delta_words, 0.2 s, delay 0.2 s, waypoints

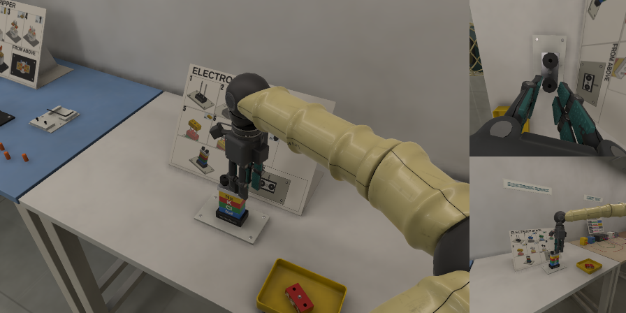R 27 601 622, 0 100 0, 69 0 72, 31. Base. Camera 744, 0 64 77, 100 -1 0

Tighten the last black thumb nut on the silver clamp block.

R right 3 up 1 away 11 ccw 47 B501500500
